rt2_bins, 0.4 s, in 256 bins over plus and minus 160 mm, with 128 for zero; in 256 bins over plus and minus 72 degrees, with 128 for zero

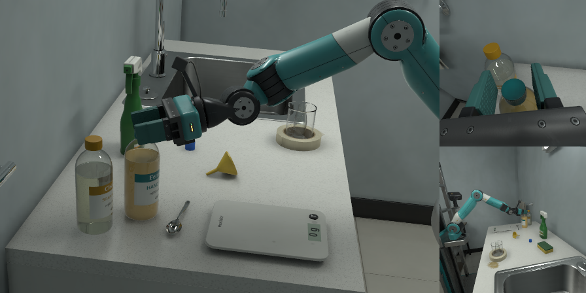R 901 -15 182, 92 33 -21, 34 -94 0, 48. Camera 670 1035 647, 7 -90 -42, -99 -11 7

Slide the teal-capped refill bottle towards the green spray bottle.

0 128 128 129 128 128 128 197
